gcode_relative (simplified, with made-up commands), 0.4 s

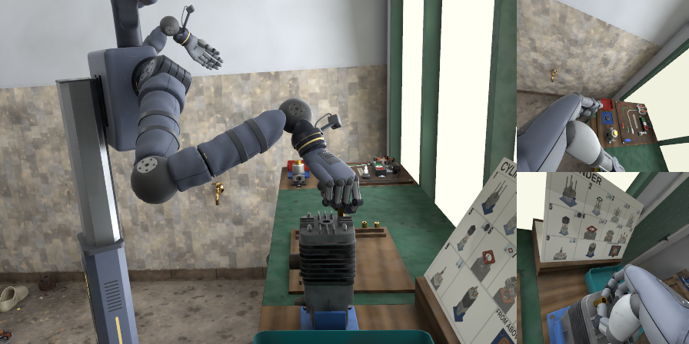R 270 -649 244, 1 0 -100, 18 -98 0, 2, tips 17 34 106, 18 58 108, 7 44 63, -10 43 56, -22 42 51. L 478 371 555, 64 -54 -54, -44 -84 32, 96, tips 15 12 123, 21 -106 124, 4 -106 125, -13 -107 122, -28 -104 102. Base. Camera -273 -1347 576, 45 86 -26, 88 -48 -7

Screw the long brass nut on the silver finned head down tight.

T1 G91 G1 X-0.3 Y1.6 Z-0.2 A-0.1 B-0.4 C-39.0 S0.0
M100 (base) -0.1 0.0 0.0
